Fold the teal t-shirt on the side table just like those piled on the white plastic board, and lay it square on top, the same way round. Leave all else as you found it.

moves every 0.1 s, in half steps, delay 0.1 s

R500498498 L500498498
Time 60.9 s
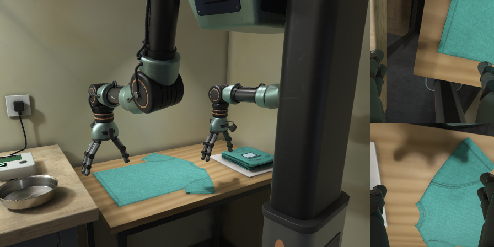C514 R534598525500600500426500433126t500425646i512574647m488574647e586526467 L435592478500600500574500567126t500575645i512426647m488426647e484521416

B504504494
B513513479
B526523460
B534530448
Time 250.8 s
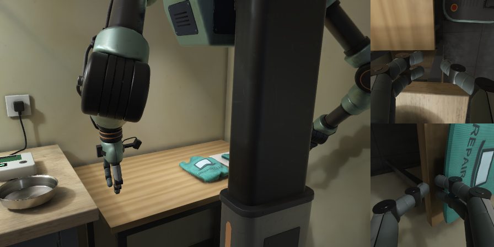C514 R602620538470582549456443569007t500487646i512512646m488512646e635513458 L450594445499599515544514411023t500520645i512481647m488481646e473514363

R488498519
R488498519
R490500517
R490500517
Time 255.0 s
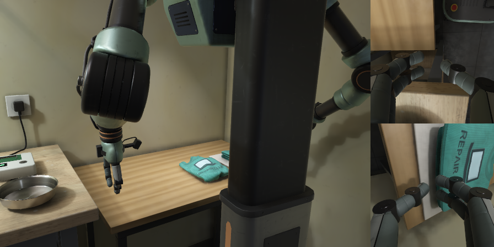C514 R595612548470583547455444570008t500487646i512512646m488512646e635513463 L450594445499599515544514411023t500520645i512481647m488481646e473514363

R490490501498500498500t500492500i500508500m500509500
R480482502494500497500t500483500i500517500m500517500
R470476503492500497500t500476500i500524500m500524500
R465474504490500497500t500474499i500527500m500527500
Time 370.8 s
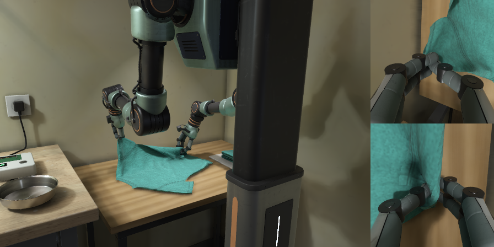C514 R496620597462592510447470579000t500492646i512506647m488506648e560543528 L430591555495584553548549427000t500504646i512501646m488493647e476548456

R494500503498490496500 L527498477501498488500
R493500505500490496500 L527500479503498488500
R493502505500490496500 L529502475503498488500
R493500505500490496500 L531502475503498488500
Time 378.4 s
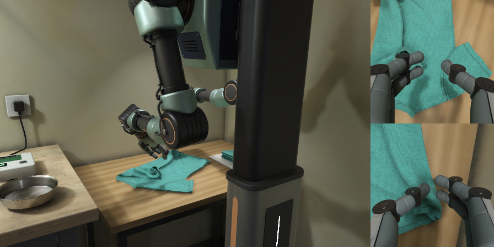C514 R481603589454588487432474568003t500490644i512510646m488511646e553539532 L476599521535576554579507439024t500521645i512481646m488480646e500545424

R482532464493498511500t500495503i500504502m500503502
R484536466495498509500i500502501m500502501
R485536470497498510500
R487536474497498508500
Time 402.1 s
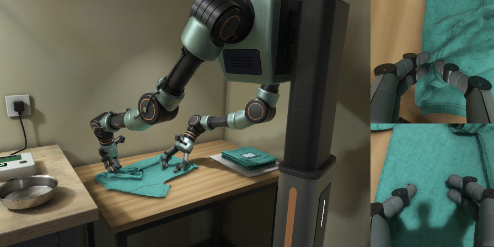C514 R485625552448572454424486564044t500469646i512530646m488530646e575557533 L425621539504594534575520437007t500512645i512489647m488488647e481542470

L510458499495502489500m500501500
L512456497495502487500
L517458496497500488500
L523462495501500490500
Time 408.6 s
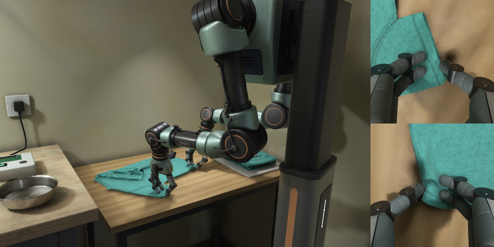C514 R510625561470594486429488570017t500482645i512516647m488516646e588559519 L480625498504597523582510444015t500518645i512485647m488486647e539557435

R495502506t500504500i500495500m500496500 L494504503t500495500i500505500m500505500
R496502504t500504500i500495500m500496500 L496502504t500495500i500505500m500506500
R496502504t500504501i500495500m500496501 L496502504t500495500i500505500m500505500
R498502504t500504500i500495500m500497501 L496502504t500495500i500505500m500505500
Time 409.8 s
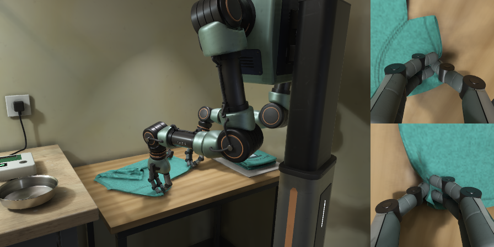C514 R508625563470594486429487570000t500489647i512503647m488504647e586559521 L478625499503597523582511444000t500503644i512500646m488501645e537557436

Rt500533480i500477486m500478487
Rt500532480 Li500520488
Lt500477484m500517490
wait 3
R502500498498500498500 L500492498500502498500
R502498498 L500484498502502498500
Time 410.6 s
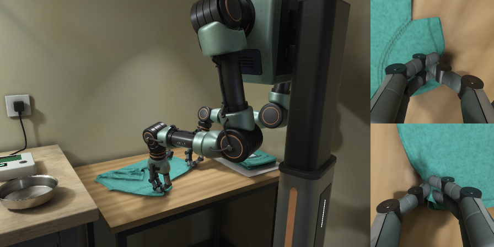C514 R508625563470594486429487570000t500490646i512503647m488504646e586559521 L478625500503597523582511444000t500502643i512501645m488503644e537557436

R502494498496500498500 L498474500504504498500
R502488498494500499500 L498468502504504496500
R500484502494500499500 L496460504505504494500
R500484504494500497500 L491456505505506494500
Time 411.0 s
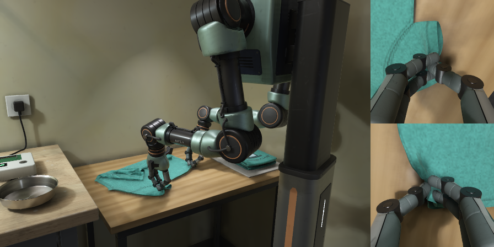C514 R508624563471594484429490570000t500490646i512502646m488504646e586559522 L478621500505597525581511442000t500501643i512502645m488504644e536558435

R498482504494500497500 L487454509507506495500
R496482502494500497500 L484452514507506493500
R496482504494500497500 L480450520507508493500
R495484506492500497500 L478454520507508493500
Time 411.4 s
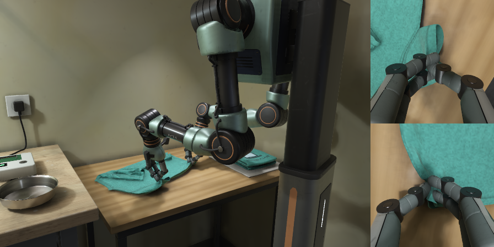C514 R508620564473594480429495570000t500490646i512502646m488504646e584559525 L475610502511595529579509439000t500500643i512502645m488505644e528559435

R497488506 L484468514
L495486506502502498500t500478485i500518489
hold
Lt500505503i500494502m500491503
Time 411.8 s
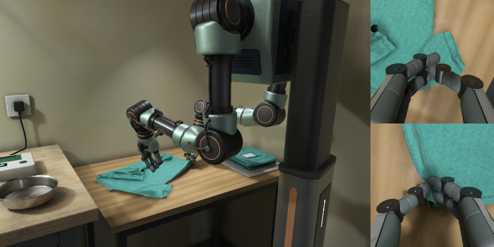C514 R507618565474594477429498570000t500490646i512502646m488504646e583558527 L472605505515594531577509437000t500500643i512502645m488505644e524559436

R502498498
hold
L500502500t500501500i500500499m500497500
Lt500500499
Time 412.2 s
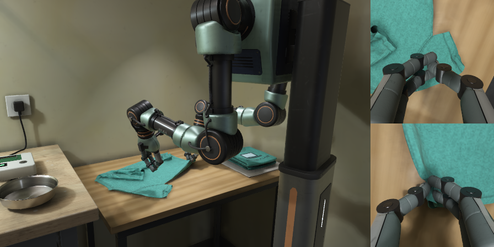C514 R507618565474594477429497570000t500490646i512502646m488504646e583558527 L472605505515594531577509437000t500501644i512498646m488501645e524559436

Lt500500499i500501499m500498500
Lt500498498i500503498m500499500
Lt500502500i500499500m500497501
Lt500504501i500498501m500495502
hold
L502502498t500506502i500496502m500492503
L504506496500498500500t500516502i500487502m500483504
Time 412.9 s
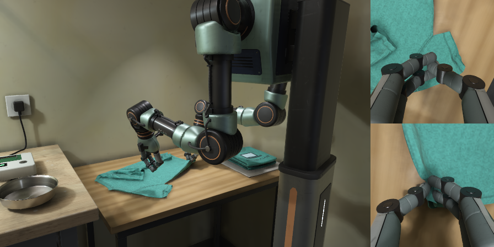C514 R507618565474594477429497570000t500490646i512502646m488504646e583558527 L472605505515594531577509437000t500502642i512498645m488501644e524559436

L507510495498496502500t500526503i500477502m500474504
L507512493t500527502i500477501m500477503
L507514493498496504500i500484500m500482500
L507518491498494504500t500506500m500491500
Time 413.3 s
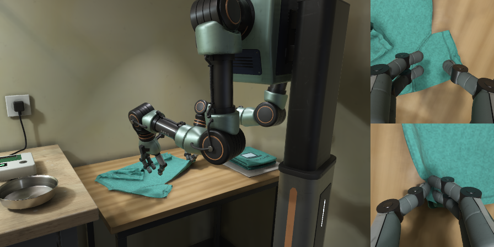C514 R507618565474594477429497570000t500490646i512502646m488504646e583558527 L473608504513594530578509438035t500528645i512475647m488477647e526559435

L509518493498494504500i500497500m500495500
L509520493496496504500i500500499m500499500
L509520493496496504500t500499501i500501500
L509522493496494504500i500501500m500501500
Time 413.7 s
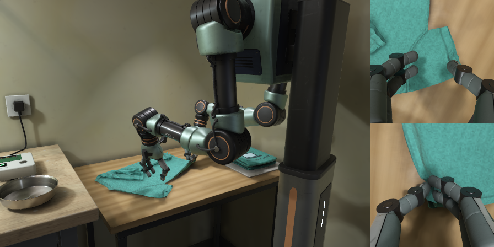C514 R507618565474594477429497570000t500490646i512502646m488504646e583558527 L474612503510595529580510441040t500530645i512473647m488472647e529559435

L507522493498494504500t500499500
L507524495498494504500t500499500
L506524497496494504500
L506524497494496503500t500499500m500501499
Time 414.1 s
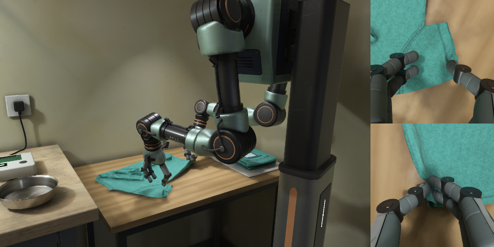C514 R507618565474594477429497570000t500490646i512502646m488504646e583558527 L475617502506596527582510444038t500528645i512473647m488473647e533558435

L504522498494496501500t500499500i500501500
L504520500494498501500
L502520500496498502500
L502518500496498500500
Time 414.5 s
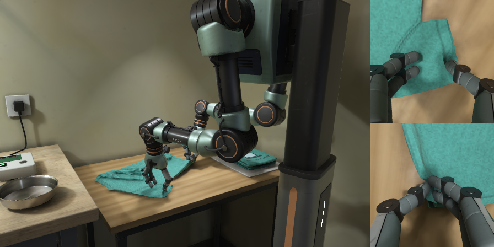C514 R507618565474594477429497570000t500490646i512502646m488504646e583558527 L476622502505597523583508445037t500527645i512474647m488474646e534558438

L502518500496498500500
L502514502496498500500
L502510500
hold
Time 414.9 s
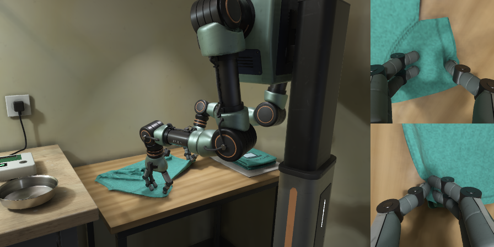C514 R507618564474594477429497570000t500490646i512502646m488504646e583558527 L476625502505598520584506446036t500527645i512474647m488474646e534558440

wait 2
Lm500500501
Lt500501501
L500506500t500496501i500506500m500504501
L498506500m500505500
L498508502i500506500m500505500
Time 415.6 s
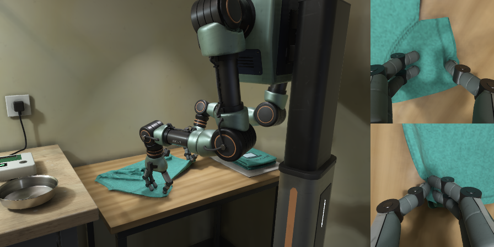C514 R507618565474594477429497570000t500490646i512502646m488504646e583558527 L476625502505598520584506446033t500526645i512477647m488475647e533558440

L498508502t500495500i500506500m500506500
L498508500t500495500i500506500
L498508500t500495500i500506500m500505500
L498506500t500496500i500506500m500505500
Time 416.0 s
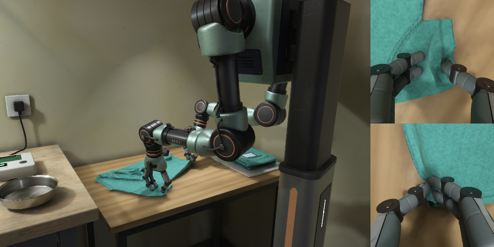C514 R507618565474594477429497570000t500490646i512502646m488504646e583558527 L475625503505598520584507446021t500520645i512484647m488480647e533558440

L498506500t500496500i500506499m500505500
L498506498t500496500i500506499m500505500
L498506498t500496501i500506500
L498506498t500496500m500504500
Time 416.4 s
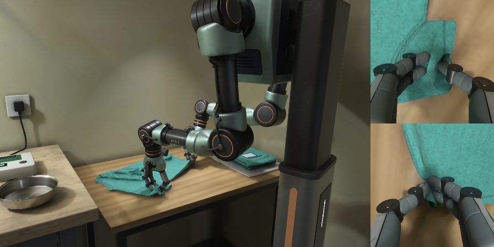C514 R507618565474594477429497570000t500490646i512502646m488504646e583558527 L474625503505598520584507446012t500516645i512489646m488484646e532558441

L500506498t500496500i500505500m500504500
L498506500t500496501i500505500m500504501
Lt500496501i500506500m500504501
L500506498t500496501i500505500m500504501
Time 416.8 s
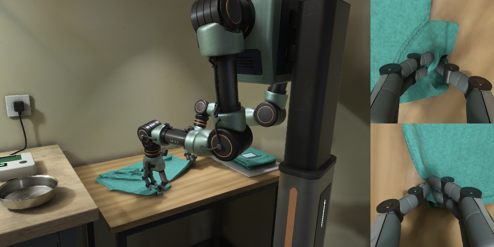C514 R507618565474594477429497570000t500490646i512502646m488504646e583558527 L473625504505598520584507446001t500511645i512495647m488490646e531559441

Lt500495500m500504500
Lt500499499m500505500
Lm500505500
Lm500505500
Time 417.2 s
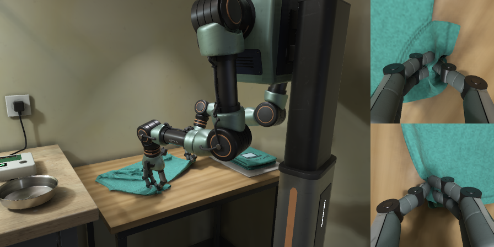C514 R507618565474594477429497570000t500490646i512502646m488504646e583558527 L473625504504598520584507446000t500510646i512496648m488493647e531559441

Lt500487495i500511495m500507497
Lt500477488i500519489m500514492
Lt500469481i500525484m500520488
Li500525485m500519489
Lt500471482
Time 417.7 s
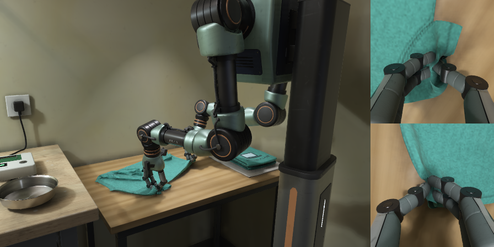C514 R507618565474594477429497570000t500490646i512502646m488504646e583558527 L473625504505598520584507446000t500508645i512497647m488495645e531559441

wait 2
L500500498
L498492500500502498500
L496482502502504498500
L498472502504504496500
L498468504505504494500
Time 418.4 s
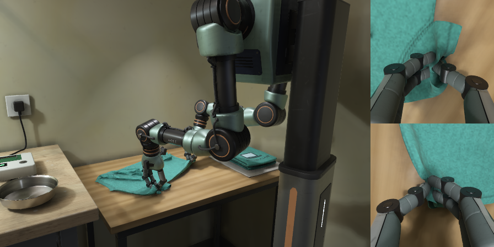C514 R507618565474594477429497570000t500490646i512502646m488504646e583559527 L473624504506598520583506445000t500508645i512497647m488495645e530559441

L496466504505506494500
L491462507505506494500
L487460509505506493500
L484458514505508491500
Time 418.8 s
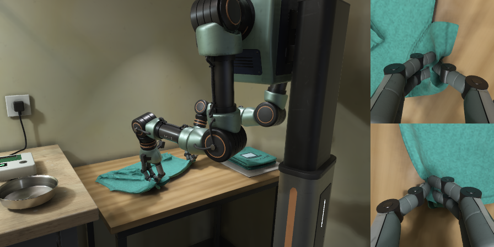C514 R507618565474594477429497570000t500490646i512502646m488504646e583558527 L471616505511597524581505442000t500508645i512497647m488495645e525559441

L480458516505508491500
R498494502498500498500 L480462520507508491500
R495490506496500498500 L477464522507508491500
R493486507494500497500 L473468525505508493500
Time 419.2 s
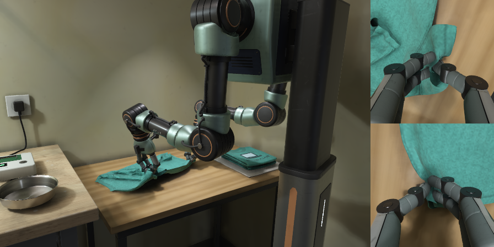C514 R506618565475594476429499570000t500490646i512502646m488504646e582558528 L467608509519594527578502438000t500508645i512497647m488495645e515559443

R493488507492500497500 L471470527503506494500
R491488509493500495500 L471474529500506496500
R493490511494500495500 L470478531498506498500
R491490509494500495500 L470484533498508498500
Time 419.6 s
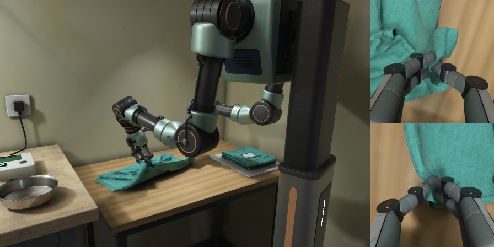C514 R505615567477593472429504570000t500490646i512502646m488504646e579558533 L461602515524593527575500434000t500508645i512497647m488495645e506558449

R491494509494500495500 L468486533498508498500
R489494509494500495500 L468492533496508500500
R491498509495500493500 L468496533496506502500
R491500511495500493500 L468502533496506502500
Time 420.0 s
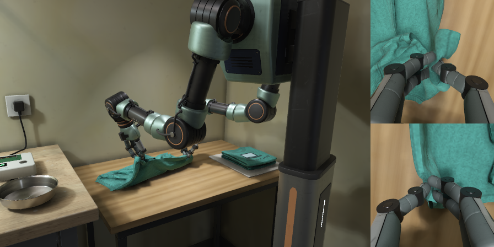C514 R502614569481593468429509570000t500490646i512502646m488504646e575556537 L454600522526594523571498430000t500508645i512497647m488495645e498554458

R493500511494500495500 L470504531494506501500
R493502509494500495500 L470510531494508501500
R493504507496500496500 L473514529494508503500
R491506507496500496500 L473518527496508504500
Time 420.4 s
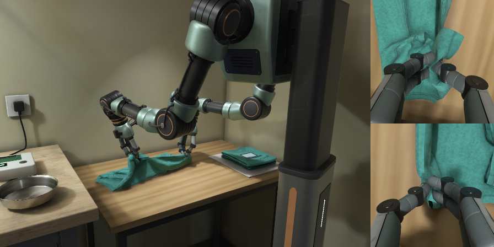C514 R501615571485592465430515570000t500490646i512502646m488504646e571554542 L448602528527595518568495427000t500508645i512497647m488495645e491549466

R493508507494500495500 L475520525496508504500
R493508507494500495500m500478488 L477524522496506504500
R495510506494500495500 L482528520494506503500
R495512506494500495500 L484530516494508503500
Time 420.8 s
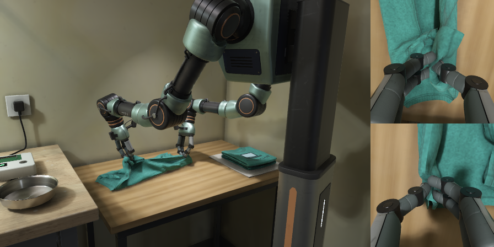C514 R499617572488591461430520569000t500490646i512502646m488504646e567552546 L442607533526596513564493423000t500508645i512497647m488495645e485543473

R498512504496500496500 L488530515496508502500
R498510502496500496500 L491532511496506502500
R498510502496500496500 L493530507496506504500
R500510502496500496500 L496528504496506504500
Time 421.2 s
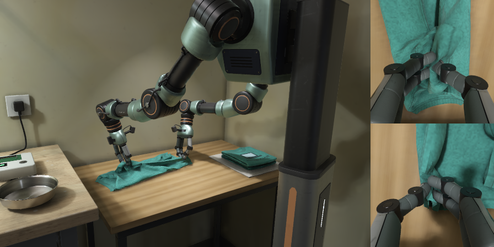C514 R498620573491591459431524568000t500490646i512502646m488504646e565550548 L440614536526596508560491421000t500508645i512497647m488495645e481538478

R500510500496500496500 L500524502
L502514500498502502500
L502506496
R502498498
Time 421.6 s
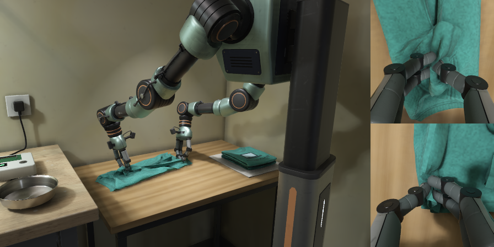C514 R498622574493590457432528568000t500491646i512502646m488504646e562548551 L439619537524597505558489419000t500508645i512497647m488495645e477532482

hold
hold
hold
L502496498
L502494496
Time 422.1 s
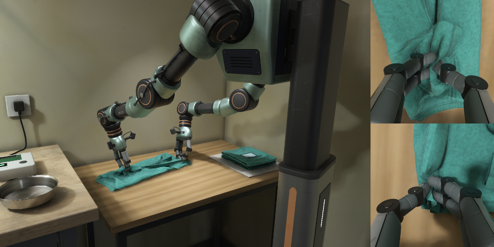C514 R498622574493590457432528568000t500491646i512502646m488504646e562548551 L439619537524597505558489419000t500508645i512497647m488495645e477532482

hold
L505496494
hold
hold
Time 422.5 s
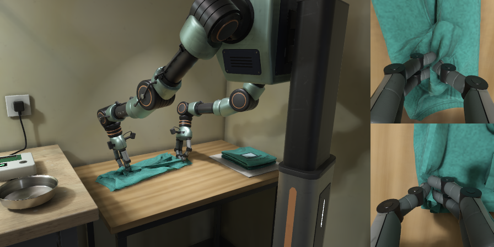C514 R498622574493590457432527568000t500491646i512502646m488504646e562548551 L439619537524597505558490419000t500508645i512497647m488495645e478533481

hold
R500498500500500502500t500530481i500480488m500479488 L500498500502502500500t500473483i500523486m500518490
R500500502502500504500t500519489i500491494m500489494 L498500502504502502500t500484491i500512492m500509495
R498500504506500505500t500501497i500507499m500505499 L498500504504500502500t500501498i500494498m500494500
R496500504507500505500t500490499i500516500m500514500 L498500504504500502500t500512500i500484499m500486501
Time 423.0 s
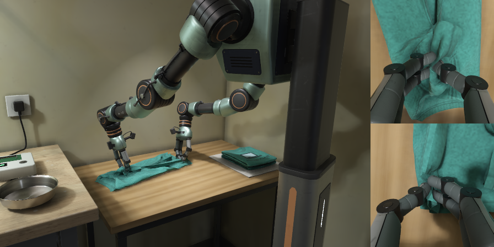C514 R497622574492590457431526568000t500491646i512502646m488505646e563549551 L438619537524597506557491419000t500508645i512497647m488495645e477533481

R493498505509500509500t500488500i500517501m500515501 L495498506506500505500t500514501i500484500m500485502
R495500506509500511500t500488501m500513501 L496498504i500487501
R495500507511500511500t500495501i500506501m500505501 L496498504506500505500t500504501i500495501m500496501
R493498509513500514500t500499500i500501500 L495494506507500505500i500499500
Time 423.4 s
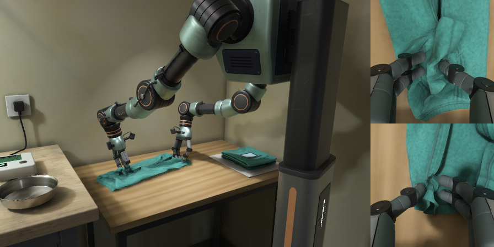C514 R496623576486592463430518569023t500479645i512519646m488520646e565551548 L437620539521597508557494418023t500521645i512481647m488481647e477533481

R491498509515500514500t500501500m500499500 L495498506509500505500
R489498509515500514500 L493496507509500505500
R487498511515500514500 L491496507507500505500
R486498513515500514500 L491496507507500507500
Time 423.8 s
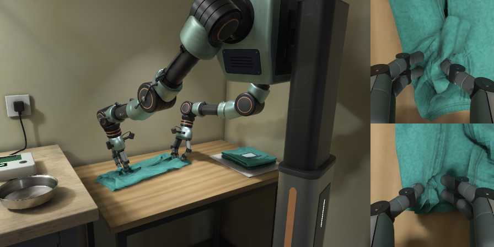C514 R494623578479593471429506570023t500479646i512519646m488520647e568552546 L435620540518597514558501418023t500521646i512481647m488480647e478535480

R488498513513500514500 L493494507507500505500
R488494513511500511500 L495492506506500503500
R491486511509500509500 L496484504506500503500
R493478507507500507500 L498476502506500501500
